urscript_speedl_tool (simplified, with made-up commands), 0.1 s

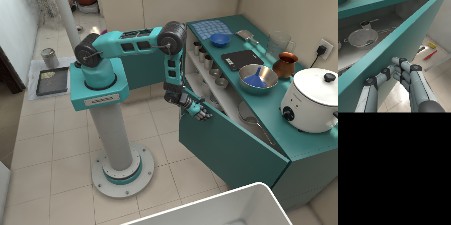R 192 889 796, 80 59 -12, -15 0 -99, 0, tips 0 -7 121, 19 1 123, 0 4 124, -19 1 123. Camera 1093, -1 73 68, 100 1 0

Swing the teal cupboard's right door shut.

speedl(in_tool([0.049, -0.108, 0.087, 0.08, 0.11, -0.13]), a=5)
rq_move(254)
set_thumb([0.000, 0.000, 0.000])
set_index([0.000, 0.000, 0.000])
set_middle([0.000, 0.000, 0.000])
set_ring([0.000, 0.000, 0.000])
